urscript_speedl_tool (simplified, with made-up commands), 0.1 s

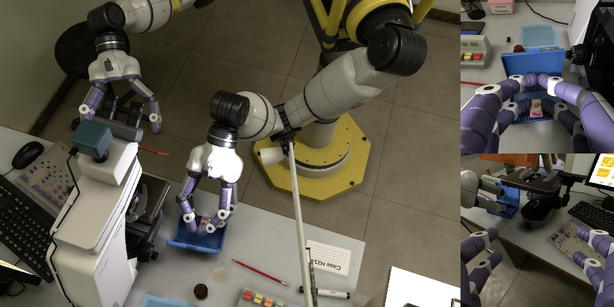R -324 1133 757, 15 53 -84, -98 0 -18, 158, tips 29 -92 235, 29 92 234, -29 92 234, -29 -92 235. L -93 1205 492, -25 66 -71, -94 0 33, 0, tips 29 12 234, 29 -10 234, -29 -24 234, -29 20 234. Camera 1274, -1 86 51, 100 1 0

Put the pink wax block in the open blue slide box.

right: speedl(in_tool([0.000, 0.000, 0.000, 0.00, 0.00, 0.00]), a=5)
right: rq_move(55)
right: set_thumb([0.000, 0.000, 0.000])
right: set_index([0.000, 0.000, 0.000])
right: set_middle([0.000, 0.000, 0.000])
right: set_ring([0.000, 0.000, 0.000])
left: speedl(in_tool([-0.005, 0.006, 0.023, 0.02, -0.05, -0.03]), a=5)
left: rq_move(255)
left: set_thumb([0.000, 0.000, 0.000])
left: set_index([0.000, 0.000, 0.000])
left: set_middle([0.000, 0.000, 0.000])
left: set_ring([0.000, 0.000, 0.000])
